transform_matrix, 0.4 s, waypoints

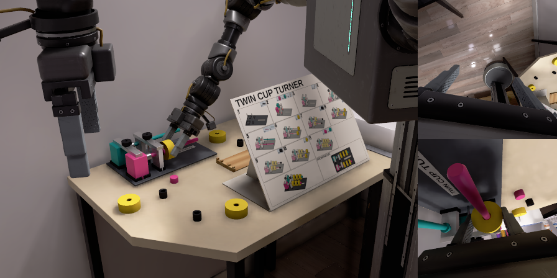R 459 -418 61, 60 37 -71, -52 85 0, 55. L 560 333 439, 0 0 -100, 0 -100 0, 110. Camera 466 846 668, -9 -90 -42, -99 12 -4
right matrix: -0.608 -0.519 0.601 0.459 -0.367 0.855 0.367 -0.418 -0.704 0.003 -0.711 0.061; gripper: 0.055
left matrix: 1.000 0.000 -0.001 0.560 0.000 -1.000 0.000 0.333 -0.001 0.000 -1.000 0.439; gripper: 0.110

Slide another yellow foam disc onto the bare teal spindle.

right matrix: -0.608 -0.520 0.600 0.459 -0.369 0.854 0.366 -0.418 -0.703 0.002 -0.711 0.061; gripper: 0.068
left matrix: 1.000 0.000 0.000 0.560 0.000 -1.000 0.000 0.333 0.000 0.000 -1.000 0.439
